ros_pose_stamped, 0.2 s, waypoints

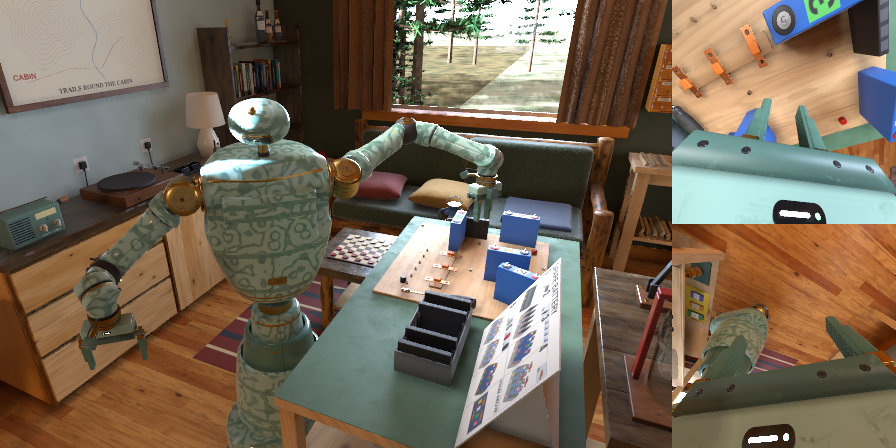R 374 -430 50, -9 0 -100, 0 -100 0, 110. L 117 722 175, 1 0 -100, -22 98 -1, 35. Base. Camera 1363 -122 802, -88 23 -41, 26 97 -2
right_pose: {position: {x: 0.3738, y: -0.4297, z: 0.0499}, orientation: {x: 0.999, y: 0.000, z: -0.046, w: 0.002}}
right_gripper: {position: 0.1100}
left_pose: {position: {x: 0.1171, y: 0.7217, z: 0.1754}, orientation: {x: -0.109, y: 0.994, z: -0.002, w: 0.007}}
left_gripper: {position: 0.0350}
base: {forward: 0.0000, left: 0.0000, turn_left: 0.000}

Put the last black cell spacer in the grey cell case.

right_pose: {position: {x: 0.3738, y: -0.4298, z: 0.0499}, orientation: {x: 0.999, y: 0.000, z: -0.046, w: 0.002}}
left_pose: {position: {x: 0.0588, y: 0.7478, z: 0.1749}, orientation: {x: -0.229, y: 0.973, z: -0.001, w: 0.008}}
base: {forward: 0.0000, left: 0.0001, turn_left: 0.000}
